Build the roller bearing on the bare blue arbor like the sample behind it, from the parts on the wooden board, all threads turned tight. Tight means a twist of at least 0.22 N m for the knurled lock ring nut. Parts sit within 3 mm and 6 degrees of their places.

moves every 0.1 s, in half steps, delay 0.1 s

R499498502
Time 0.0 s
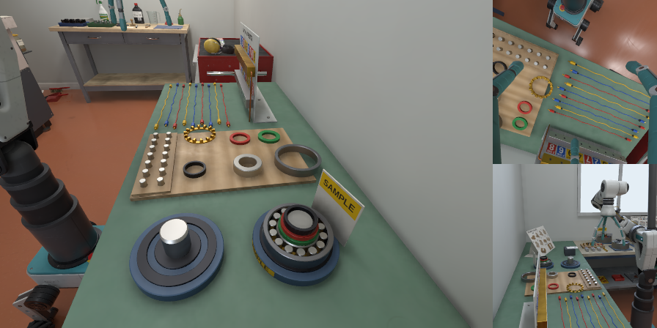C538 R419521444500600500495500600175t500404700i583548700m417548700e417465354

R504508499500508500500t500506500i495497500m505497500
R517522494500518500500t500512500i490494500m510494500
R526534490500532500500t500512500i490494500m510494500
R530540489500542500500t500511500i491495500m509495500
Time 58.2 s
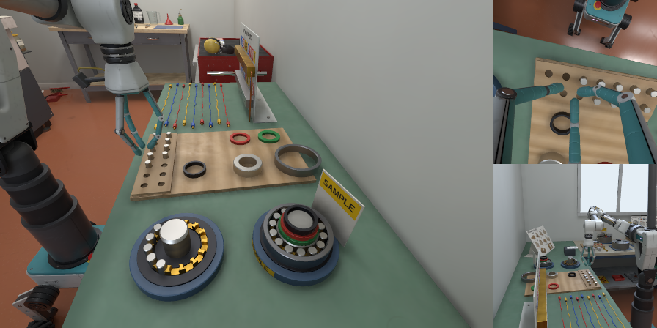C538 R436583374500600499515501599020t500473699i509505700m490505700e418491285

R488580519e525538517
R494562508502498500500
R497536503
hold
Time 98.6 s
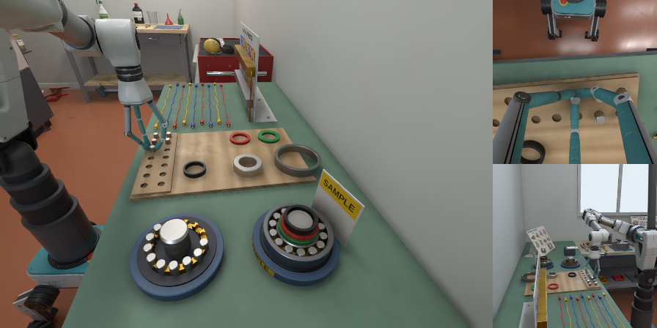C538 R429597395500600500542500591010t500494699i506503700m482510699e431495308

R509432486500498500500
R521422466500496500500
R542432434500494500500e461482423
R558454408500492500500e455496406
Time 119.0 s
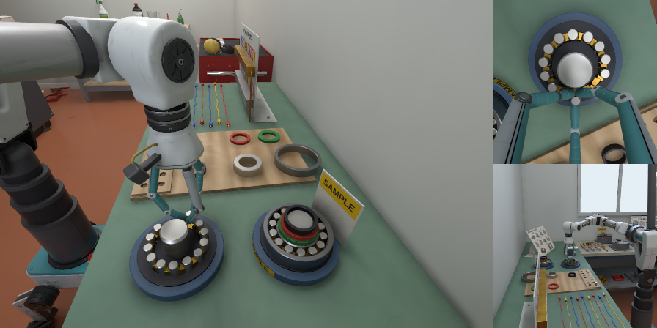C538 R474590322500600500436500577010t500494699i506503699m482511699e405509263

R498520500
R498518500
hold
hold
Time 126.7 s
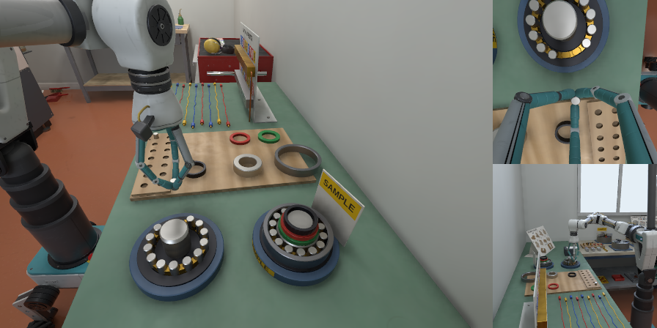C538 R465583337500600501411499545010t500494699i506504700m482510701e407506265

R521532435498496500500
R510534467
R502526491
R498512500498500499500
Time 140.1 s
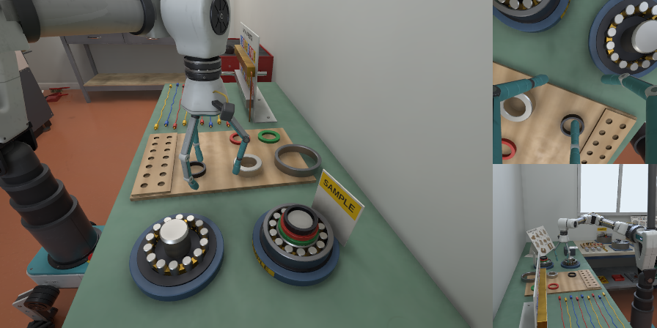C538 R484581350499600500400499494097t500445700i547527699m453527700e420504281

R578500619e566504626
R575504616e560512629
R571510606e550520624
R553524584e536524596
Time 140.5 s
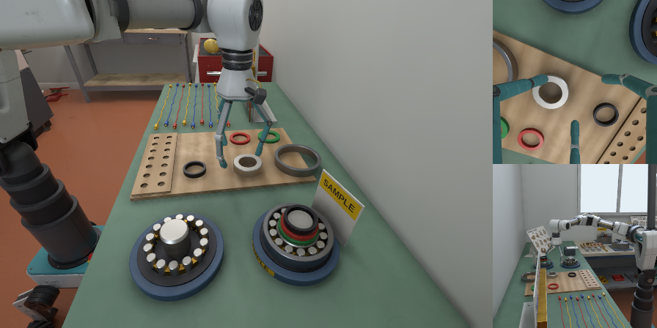C538 R498581369499600500400499493097t500445700i548527699m453527700e431504301

R534536557
R518532531
hold
hold
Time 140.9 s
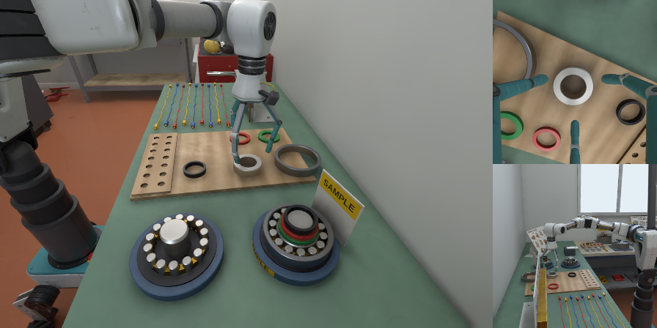C538 R504586378500600500400500493097t500445700i548527699m453527700e436508315

hold
R496498501
hold
R496504501
R499516502
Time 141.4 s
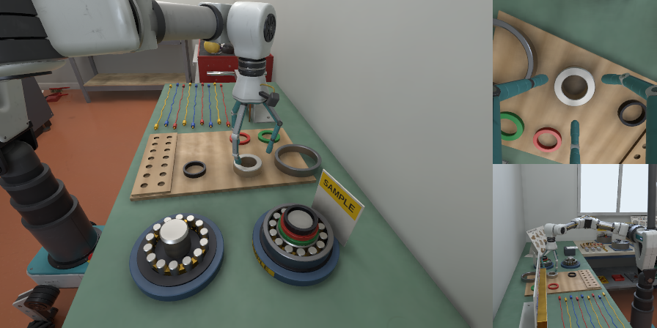C538 R504587378500600500400500493097t500445700i548527699m453527700e436509315

R499528502
R500536502
R499538502
R499540502
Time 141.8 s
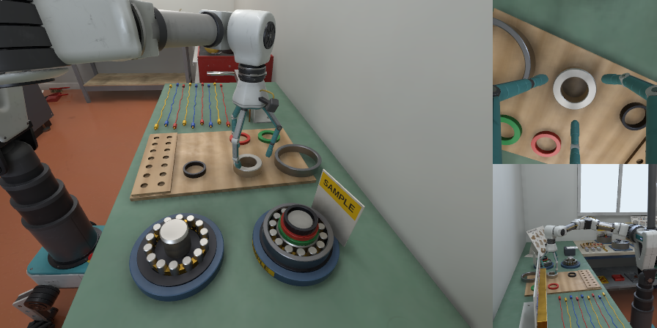C538 R504591378500600500400500493097t500445700i548527699m453527700e437511315

R497536503
hold
hold
hold
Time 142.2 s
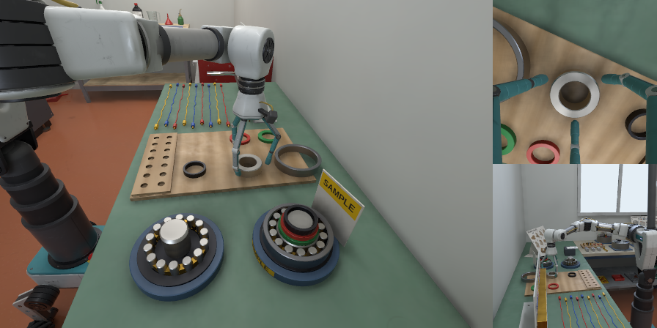C538 R504597378500600500400500493097t500445700i548527699m453527700e437514315

hold
Rt500505500i495497500m505497500
R498498500t500511500i490494500m510494500
Rt500505500i497498500m503498500
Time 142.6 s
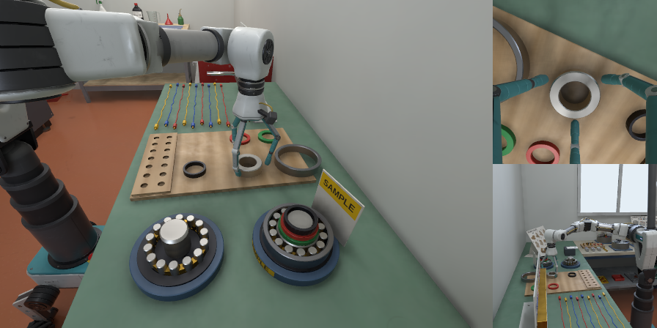C538 R504597379500600500400500493092t500447700i545526699m455526700e437514315

Rt500511499i486492499m514492499
Rt500524495i470483493m531482493
Rt500539490i452473484m548472484
R499488502t500537491i455474485
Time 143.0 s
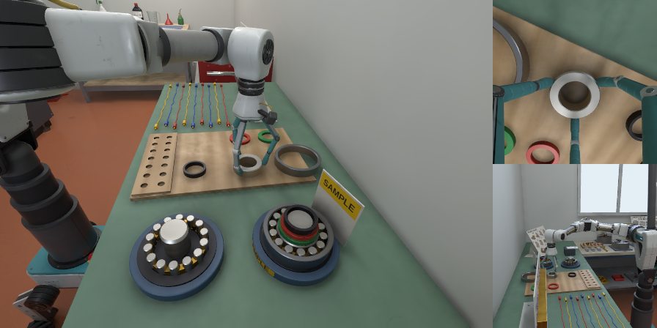C538 R504597378500600500400500493077t500456699i539522699m461523700e437514315

R497472503t500530494i461477489m540477488e499484504
R493444498t500524495i467480491m534480491e495470497
R488414486t500520497i472482493m529482493e490456486
R478400462t500518497i475484494m526484494e483450463
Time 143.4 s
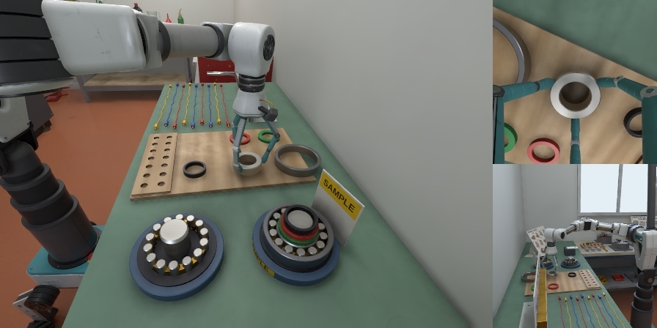C538 R504594378500600500400500493076t500457698i538523699m461523700e437513315

R463404433t500517498i476485495m525485495
R450426405t500516498i477486495m524486495
R440450387i478487496m523486495
R433470378e445490382
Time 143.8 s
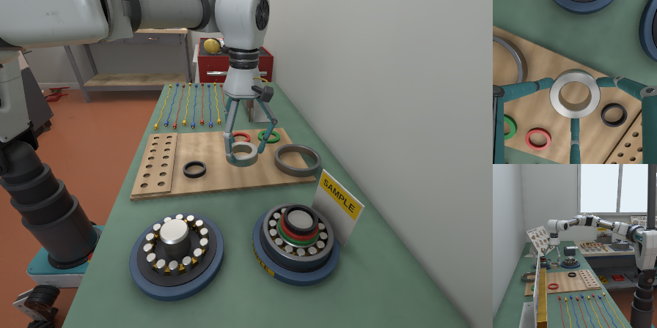C538 R499580367501600500400501493077t500456699i539522699m461523700e433505305

R433484376499498502500e438500381
R433490376e436504388
R433494376e431510395
R433494376e421512396
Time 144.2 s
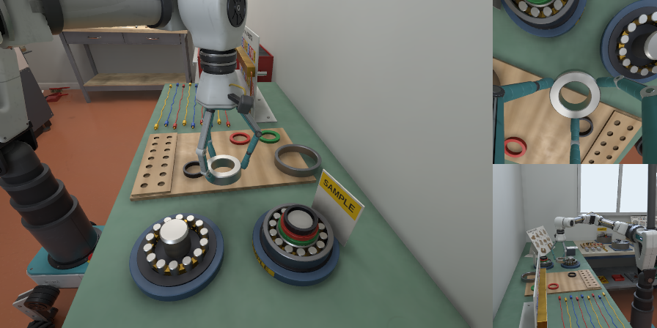C538 R488578346500600500400500492077t500456699i539522699m461523700e423504285

R433492376e416512401
R434492380e414514408
R437494386
R447492400
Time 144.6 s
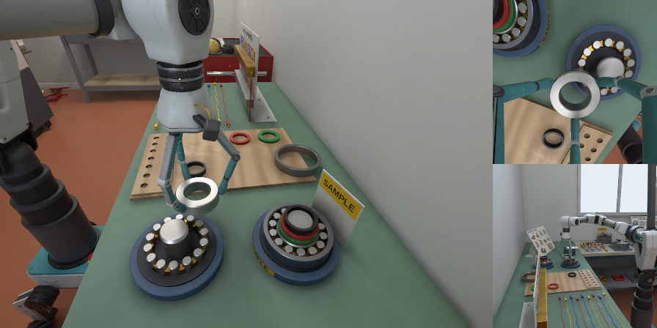C538 R478578326500600500400500492077t500456699i539522699m461523700e409506268

R454494419
R468492444
R480494470
R491492490
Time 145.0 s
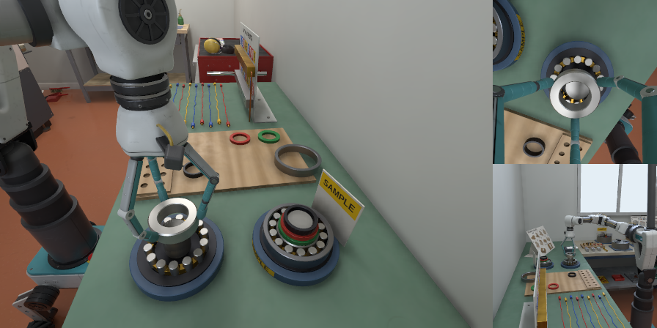C538 R471578312500600500400500492077t500456699i539522699m461523700e398509258

hold
Rt500516498i477487495
hold
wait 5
R497494503
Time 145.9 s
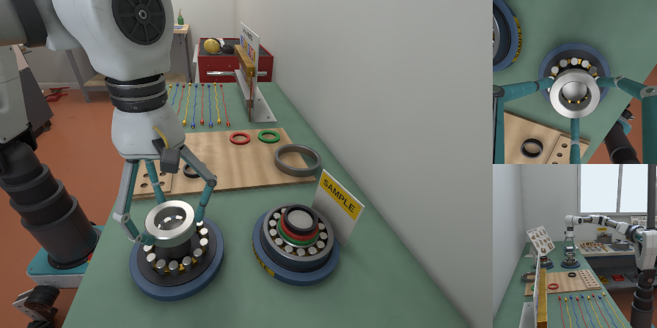C538 R471578312500600500400500492077t500456699i539522699m461523700e397509257

R497498505
R497506505
R497514505
R497522503
R496528501
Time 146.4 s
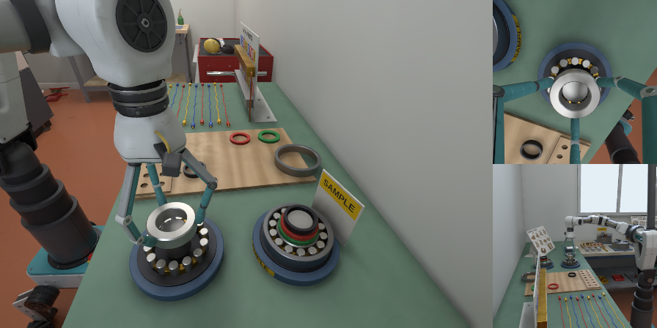C538 R471580312500600500400500492077t500456699i539522699m461523700e397510257

R496532501
R497532503e499508496
R497530503
R499524502
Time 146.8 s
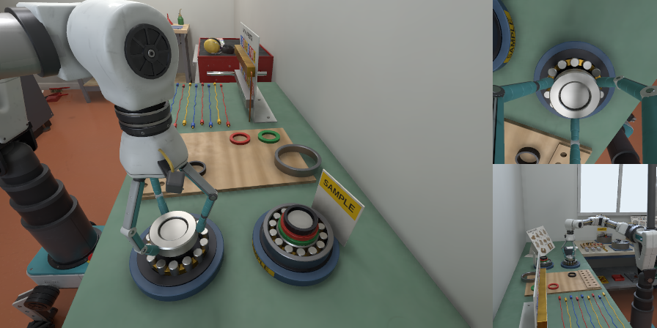C538 R471587312499600500400499492077t500455699i539522699m461523700e397512257

R499518502
R498512500
hold
hold
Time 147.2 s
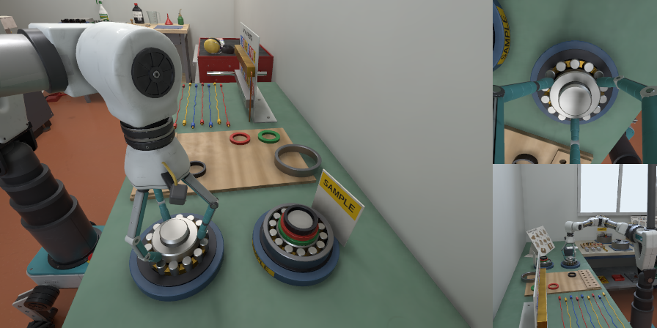C538 R471591312499600500400499492077t500455699i539523699m461523700e398513257

R497494503i476487495m524486495
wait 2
R497496503t500508499i488494498m512493498
Rt500501500i500499500m500500501
Rt500499500i501500500m499501500
Rt500499500i501501500m499501500
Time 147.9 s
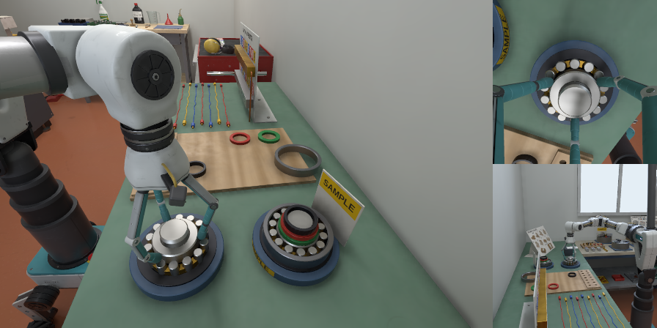C538 R471591312500600500400500492079t500454699i540523699m460523700e398513257

Rt500495500i504503500m496502500
Rt500490500i508505500m492504500
Rt500486500i512507500m488507500
Rt500483500i515508500m485508499
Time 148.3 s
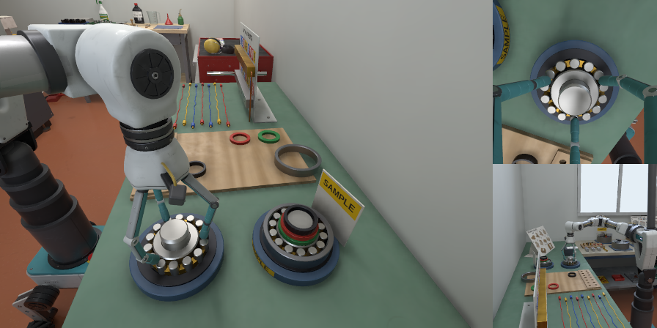C538 R471591312500600500400500492091t500448699i545526699m455526700e398513257

Rt500483501i516509500m484509500
Rt500483501i516509500m484509500
Rt500484500i515508500m486508500
hold
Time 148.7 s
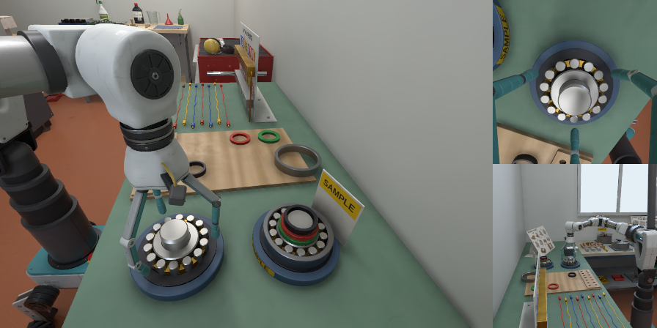C538 R471591312500600500400500492137t500425700i564537700m435537700e398513257

hold
Ri501501500
R499488502
R499468502
R507448513
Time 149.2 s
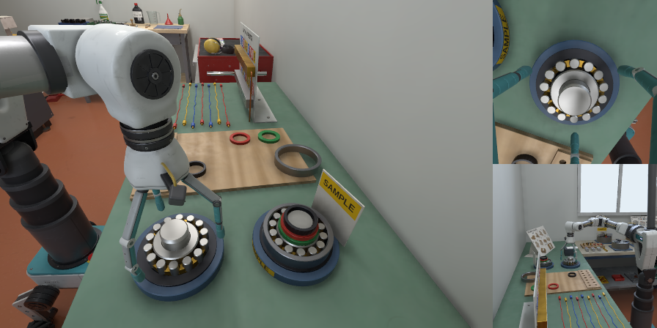C538 R470591312500600500400500492151t500418699i571541700m429541700e398513257

R520434530
R540440556
R559460582e569470564
R573480600e583472581
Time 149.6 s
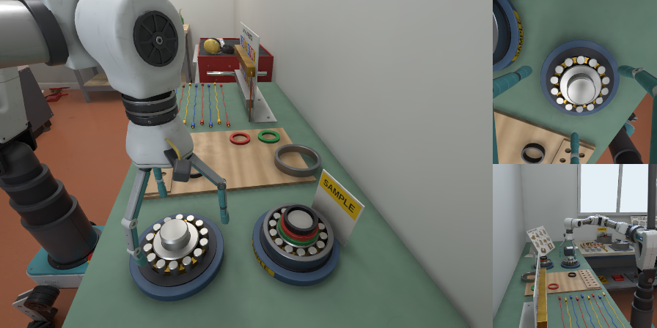C538 R473582316500600500400500492152t500418699i571541700m429541700e401510260

R580492608
R580496610
R580498610
R583498612
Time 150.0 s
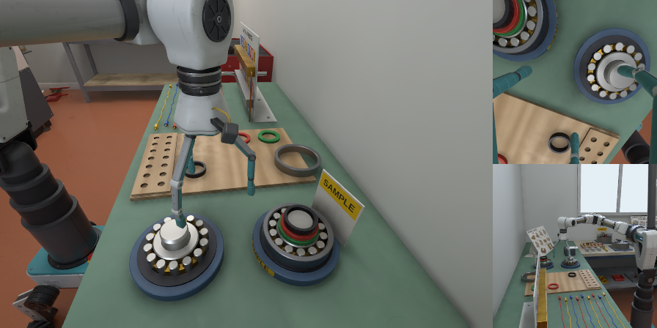C538 R486580332499600500400499492152t500418699i571541700m429541700e415506274

R583496612e571498615
R581496612
R580496610
R580498610
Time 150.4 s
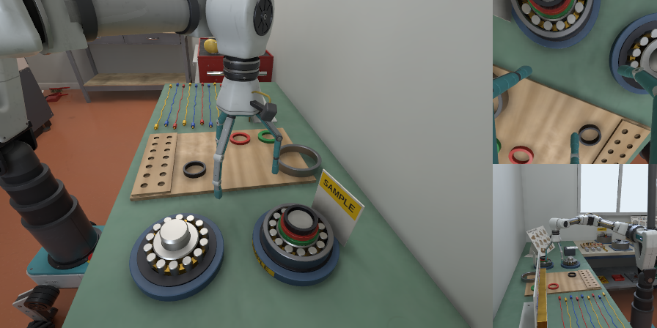C538 R500580350499600500400499492152t500418699i571541700m429541700e428505293

R582500610
R579504606
R572516600
R557532583
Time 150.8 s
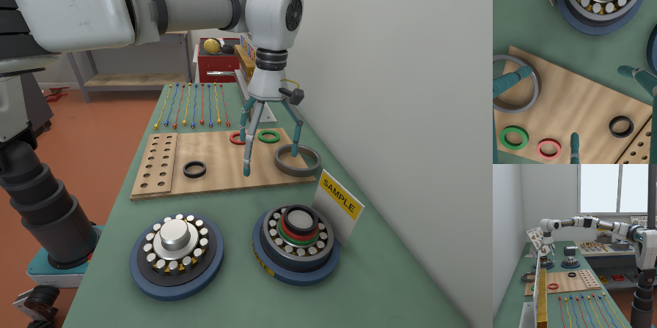C538 R514580367499600500400499492152t500418699i571541700m429541700e437508317

R538546557
R522546530e504530561
hold
R501512504501498498500
